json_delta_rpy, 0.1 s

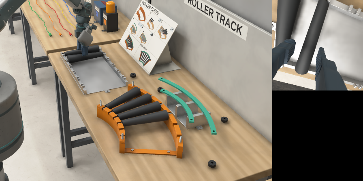R 669 225 918, -1 0 -100, -23 -97 0, 52. Base. Camera -338 -1369 1838, 56 64 -52, 77 -64 3

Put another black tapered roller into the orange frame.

{"arm": {"position": {"x": -0.1, "y": 0.4, "z": -8.4}}}
